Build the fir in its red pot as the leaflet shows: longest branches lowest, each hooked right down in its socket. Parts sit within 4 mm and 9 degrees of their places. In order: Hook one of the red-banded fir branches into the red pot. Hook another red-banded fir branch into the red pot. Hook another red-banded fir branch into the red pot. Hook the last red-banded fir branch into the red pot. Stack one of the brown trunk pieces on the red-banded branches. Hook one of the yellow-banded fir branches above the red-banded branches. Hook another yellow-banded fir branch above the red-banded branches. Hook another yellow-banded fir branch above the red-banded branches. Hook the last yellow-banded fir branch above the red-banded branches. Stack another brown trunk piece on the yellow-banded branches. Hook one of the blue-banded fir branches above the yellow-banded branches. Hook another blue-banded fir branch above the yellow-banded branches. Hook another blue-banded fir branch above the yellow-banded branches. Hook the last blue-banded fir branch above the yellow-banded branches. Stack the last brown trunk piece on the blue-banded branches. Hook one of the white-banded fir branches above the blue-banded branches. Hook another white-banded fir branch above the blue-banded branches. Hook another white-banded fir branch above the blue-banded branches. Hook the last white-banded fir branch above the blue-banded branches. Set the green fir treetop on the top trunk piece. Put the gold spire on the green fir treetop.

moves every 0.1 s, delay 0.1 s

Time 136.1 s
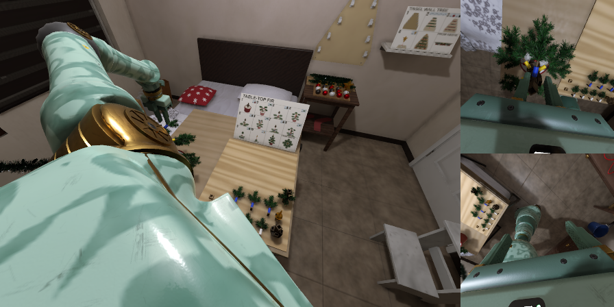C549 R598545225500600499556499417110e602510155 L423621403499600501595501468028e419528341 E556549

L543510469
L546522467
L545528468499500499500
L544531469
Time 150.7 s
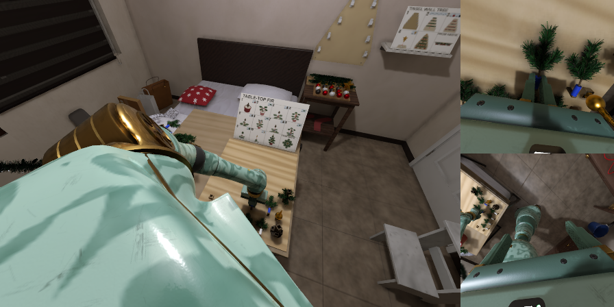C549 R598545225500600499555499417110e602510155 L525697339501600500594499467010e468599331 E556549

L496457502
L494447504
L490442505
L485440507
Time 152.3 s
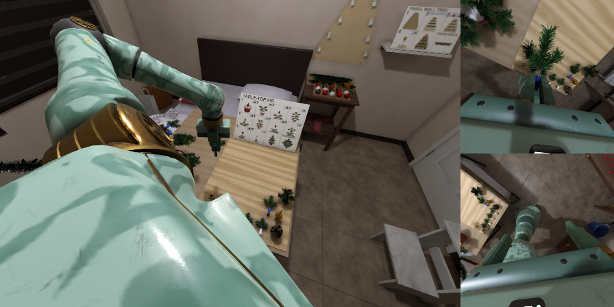C549 R598545225500600499555499417110e602510155 L482620362500600500600500500010e423526344 E556549

L448479528500473501500
L447482529500473501500
L446486530500474500500e490486484
L445489530500474500500e491493488
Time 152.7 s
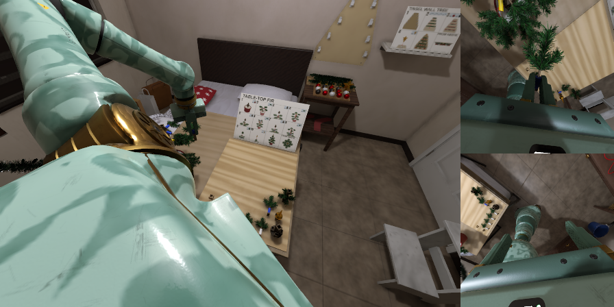C549 R598545225500600499555499417110e602510155 L460610374500600500592500539010e418511335 E556549

L445491530501473501500e494498493
L445495529501473501500
L445498529500474501500
L446503529500474501500
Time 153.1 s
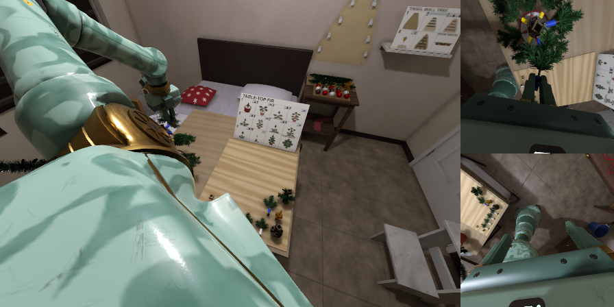C549 R598545225500600499556499417110e602510155 L436607386501600500569499572010e415510331 E556549

L449508528500475501500
L456513524501480501500
L466516518501486501500
L480516511501492501500
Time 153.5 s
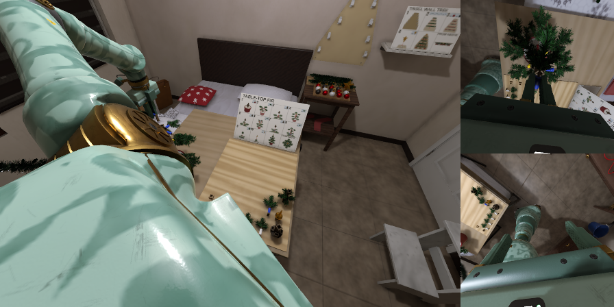C549 R598545225500600500556499417110e602510154 L415609398501600500540500592010e416518335 E556549

L491514505
L498508501500499501500e499509502
L500503500
hold
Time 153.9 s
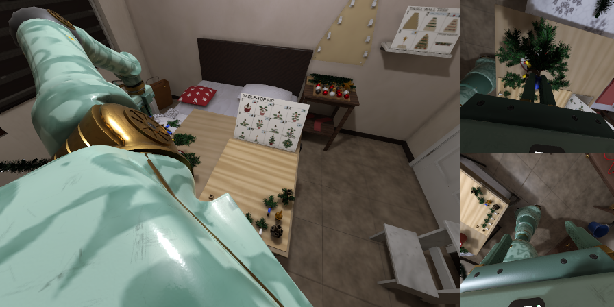C549 R598545225500600499556499417110e602510154 L409615401500600501533500595010e416524338 E556549

hold
hold
hold
L503505499499500503500
L507512499498501506500
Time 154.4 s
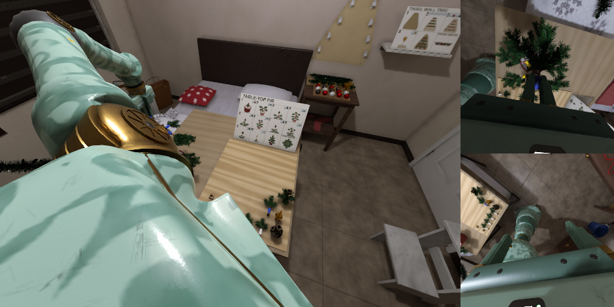C549 R598545225500600499556499417110e602510155 L409615401499600501532500595010e416525338 E556549

L508519499497501507500
L507522499497500506500
L503520499498500504500
L500515499
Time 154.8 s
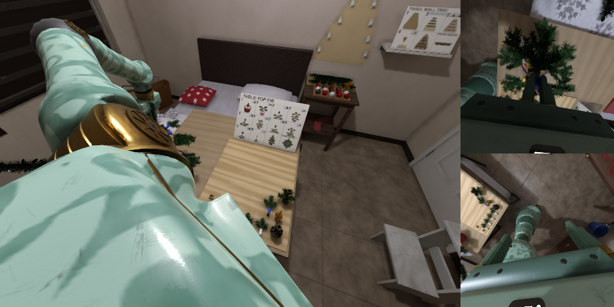C549 R598545225500600499556499417110e602510155 L412623401491600497533506594010e419529342 E556549

L498512498
L498511498
L499511499
L499509500
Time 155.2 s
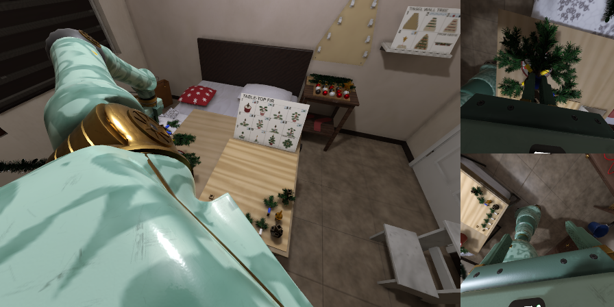C549 R598545225500600499556499417110e602510155 L411629400489599496533507594010e421533343 E556549

L499504500
hold
hold
hold
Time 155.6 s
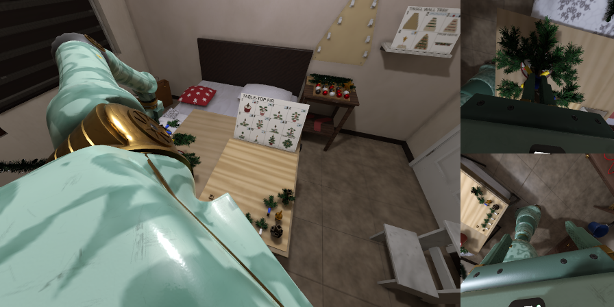C549 R598545225500600499555499417110e602510155 L411631400489599496533507594010e422534344 E556549

L501501500500500500518
hold
L500500500
hold
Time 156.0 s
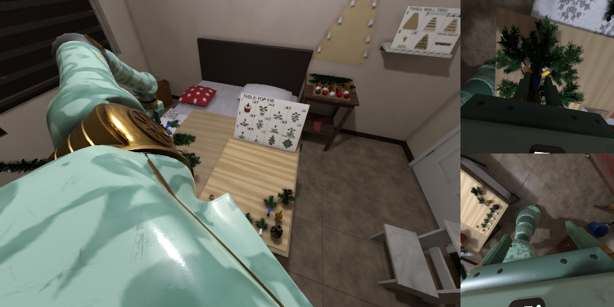C549 R598545225500600499555499417110e602510155 L411631400489599496533507594028e422534344 E556549

hold
hold
L500498500
L501492500
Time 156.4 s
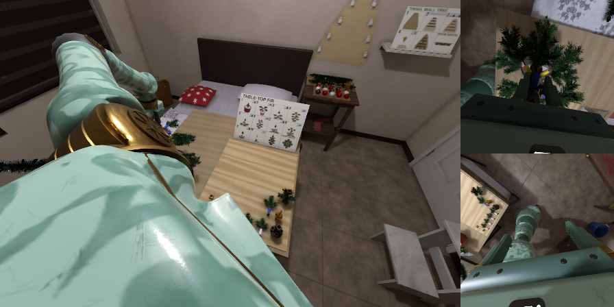C549 R598545225500600499556499417110e602510155 L411631400489599496533507594028e422534344 E556549

L502484500
L506474497500501500500
L513469493500502500500
L529473484499505499500
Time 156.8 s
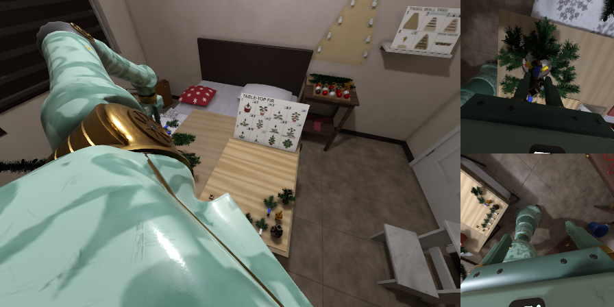C549 R598545225500600499556499417110e602510154 L413623399489599497534507594028e420529342 E556549

L546483476498508498500
L555494471498513497500
L558502469498517496500
L558509469498519495500
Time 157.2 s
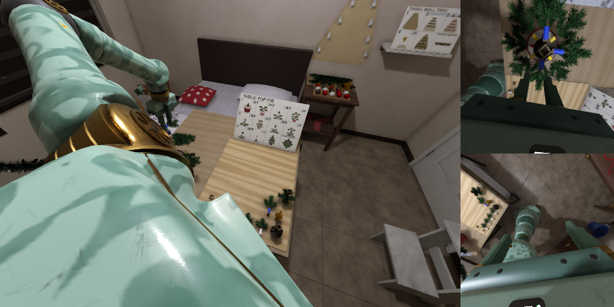C549 R598545225500600499555499417110e602510155 L433617390491600497548507588028e418519338 E556549

L558514469497519495500
L558517469498519494500
L557518469498519494500
L557519469499519494500
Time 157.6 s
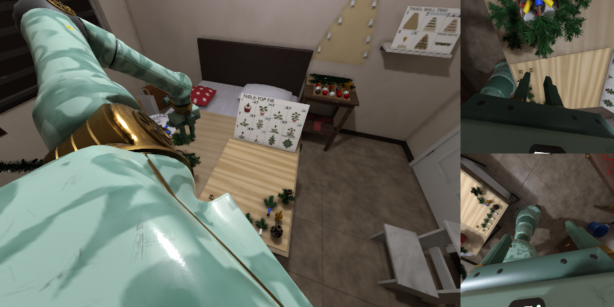C549 R598545225500600499555499417110e602510155 L458623377497600496571505570028e420521340 E556549

L556521470499519494500
L555523471500519494500
L555524471500519494500
L554525472500519494500
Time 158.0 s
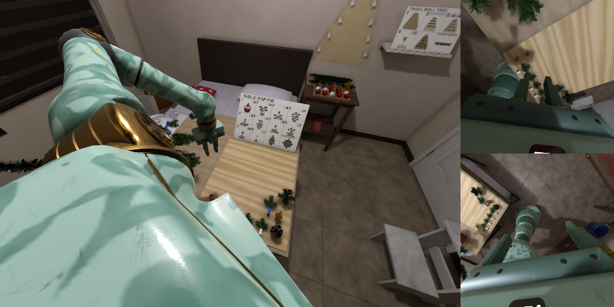C549 R598545225500600499556499417110e602510155 L482633365504600495588499547028e425533346 E556549

L553526472501519493500
L553528472501519493500
L553530472502519493500e530547504
L552531473502518493500
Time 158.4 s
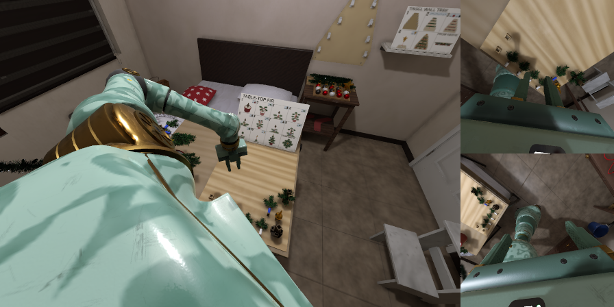C549 R598545225500600499556499417110e602510155 L505645353511599493597491521028e434553350 E556549

L551532474502518492500
L549536475502518492500
L547538476503518492500
L544541477504518492500
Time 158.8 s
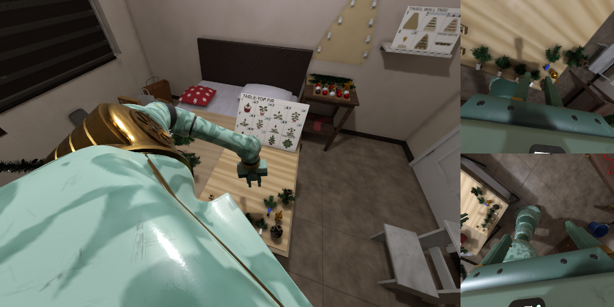C549 R598545225500600499556499417110e602510155 L527660342519598491598480493028e449573348 E556549

L540543479504517492500
L531543483503513494500
L521540489502509495500
L511531495501505497500
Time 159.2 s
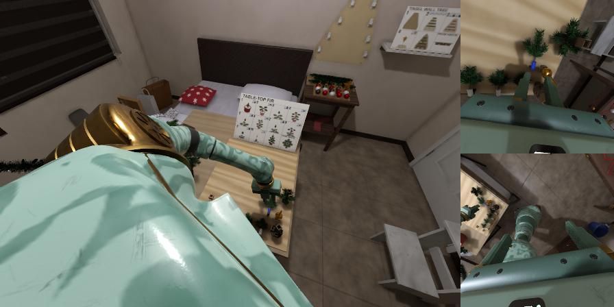C549 R598545225500600499556499417110e602510155 L543678333526596490591472471028e464589340 E556549

L503521499501502499500
L500510500
L499503500
hold
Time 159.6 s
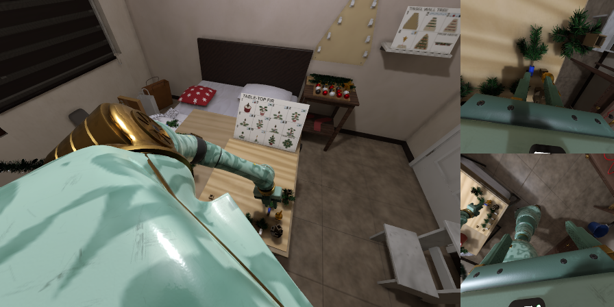C549 R598545225500600499556499417110e602510155 L545686332527596490590471467028e469594336 E556549

L499500501
L499501501
L497508502500499500500
L495516502
L497521501501499499500
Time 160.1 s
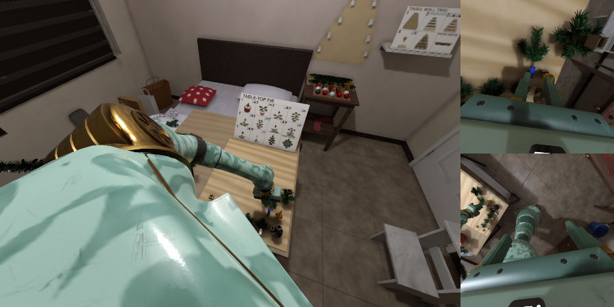C549 R598545225500600499556499417110e602510155 L544688333527596490590471468028e469595335 E556549

L501523500
L503520499500499500500
L504515499
L503508499
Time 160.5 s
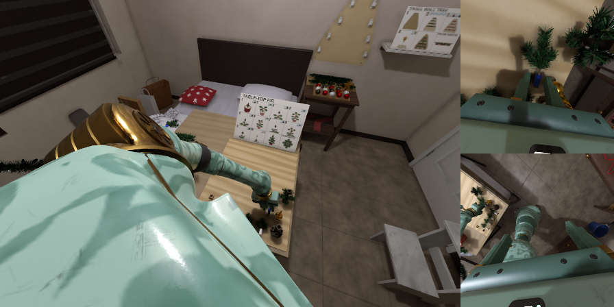C549 R598545225500600499555499417110e602510155 L544697333528596490590470469028e473599331 E556549

hold
hold
L499499500500500500472
hold
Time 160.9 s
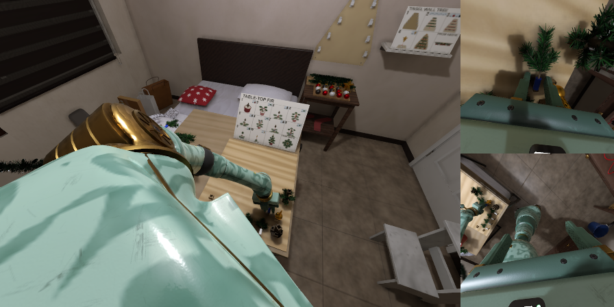C549 R598545225500600499556499417110e602510155 L545699332528596490590470469028e475600329 E556549

hold
hold
L500500500
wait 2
L500492500
L498482500500501500500
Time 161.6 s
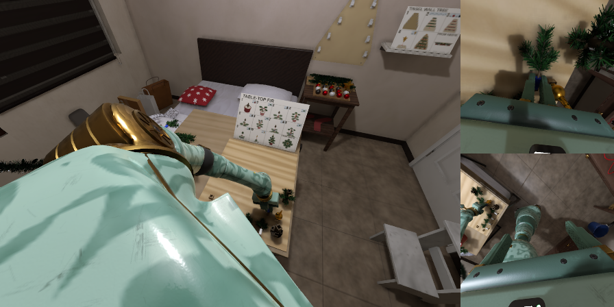C549 R598545225500600499556499417110e602510155 L545699332528595490590470469010e475599329 E556549

L492469503500504500500e481483521
L485459506500507500500e474475527
L475452509500515500500
L467451512500524500500
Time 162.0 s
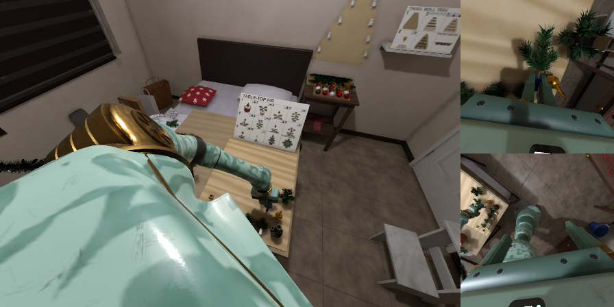C549 R598545225500600499555499417110e602510155 L542687334528596490589471464010e467593337 E556549

L460453514499531501500
L457455515499536501500
L455456516499538501500
L453458518500538501500
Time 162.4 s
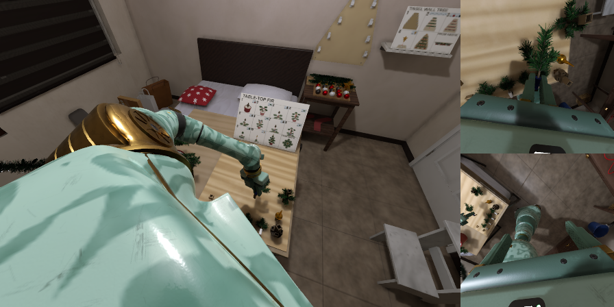C549 R598545225500600499555499417110e602510155 L526666340521596480566471431010e453576347 E556549

L452459519500538501500
L451461519499538501500
L450462520499538501500
L449463521499539500500
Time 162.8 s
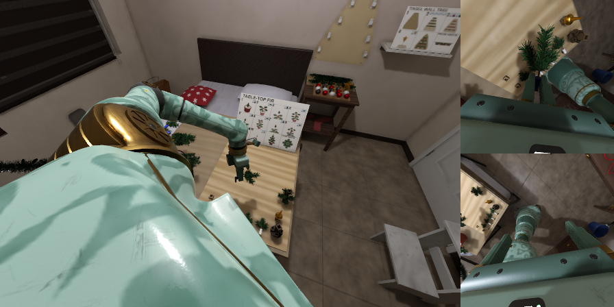C549 R598545225500600499555499417110e602510155 L506649347506596472520472406010e441560351 E556549

L448464522499539500500
L447465522500538501500
L447466523500538501500
L447467524499538501500
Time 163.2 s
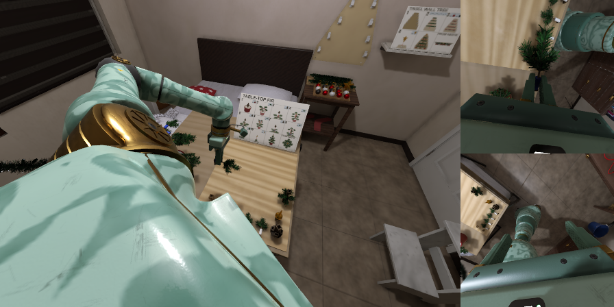C549 R598545225500600499555499417110e602510155 L484633356489596473467471410010e431545349 E556549

L446469525499538501500
L445470525500538501500
L445472526500538500500
L446473526500538500500e479473478
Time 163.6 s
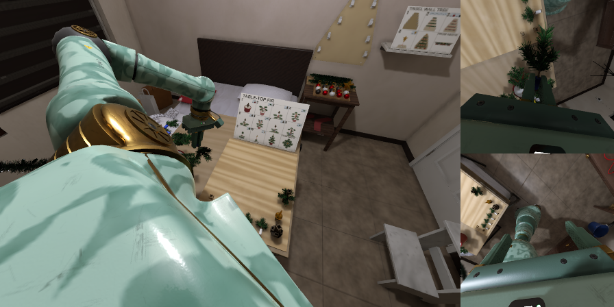C549 R598545225500600499556499417110e602510155 L461620367475595482425470442010e422530344 E556549

L445476526500538501500e479477476
L444479527500537501500
L444485527500536501500
L447492526500534500500
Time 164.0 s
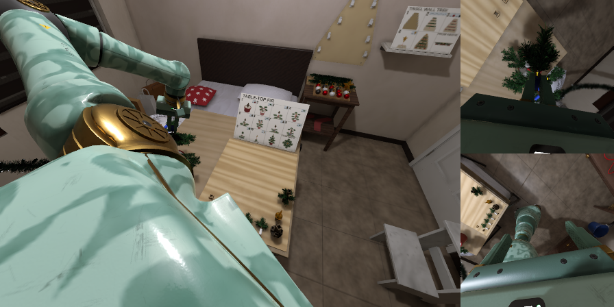C549 R598545225500600499556499417110e602510155 L437609378469595497406469490010e414519334 E556549

L457505522501527500500
L467516517501519501500
L482519510501510501500
L494515504500504500500
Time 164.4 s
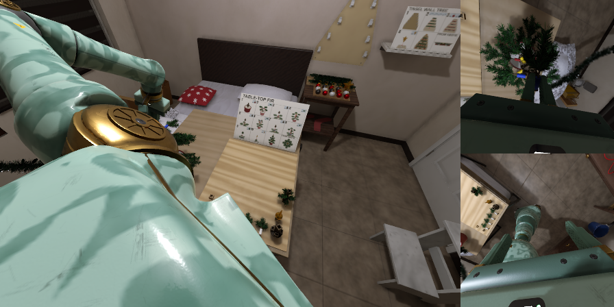C549 R598545225500600500555499417110e603510155 L418611387469595509410468528010e409519328 E556549

L500509501
hold
hold
hold
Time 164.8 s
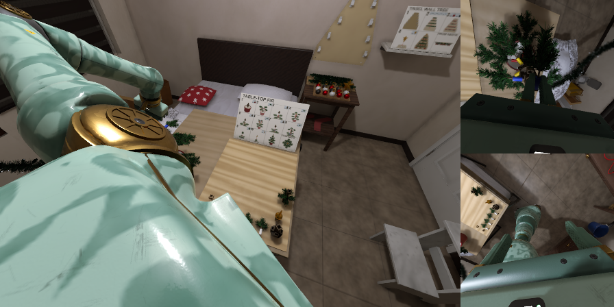C549 R598545225500600499555499417110e602510155 L416615388469595510411468531010e409521329 E556549

L498506501499500501500
L496514502498500502500
L496520502497500502500
L496523501
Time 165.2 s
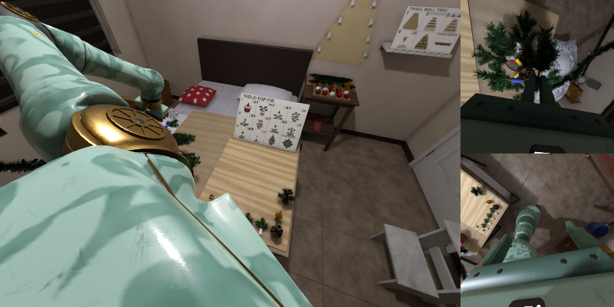C549 R598545225500600499556499417110e602510155 L415618389468594508411467532010e410522331 E556549

L498520500499500501500
L499514499
L499511499e501508503
L500511499
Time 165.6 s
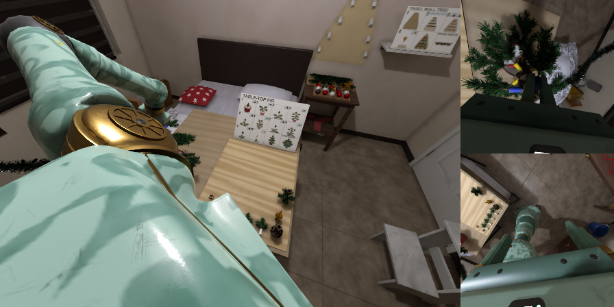C549 R598545225500600499556499417110e602510154 L414626389467594506412467532010e413526335 E556549

L500510499
L500508499
L500504500
hold
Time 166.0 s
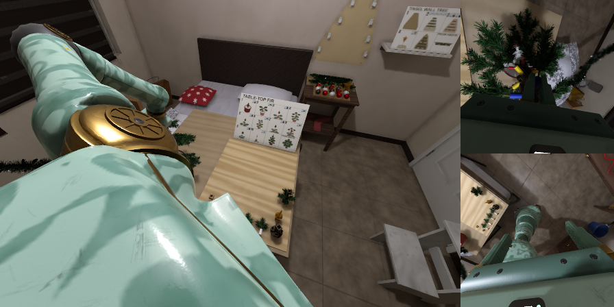C549 R598545225500600499556499417110e602510155 L414631389467594506412467532010e414529337 E556549

hold
hold
L500501500500499500518
hold
L500500500
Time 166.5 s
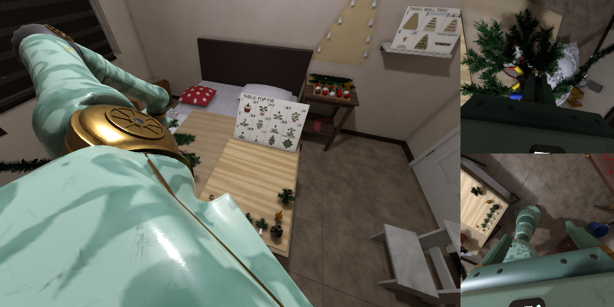C549 R598545225500600499556499417110e602510155 L414631389467594506411466532019e414529337 E556549

hold
hold
hold
L500498500
L502492500
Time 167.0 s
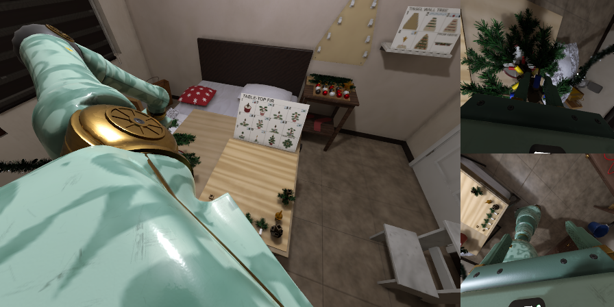C549 R598545225500600499555499417110e602510155 L414631389467594506411466532028e414529337 E556549

L505485498
L509477495500501500500
L514471492
L528474483499502499500
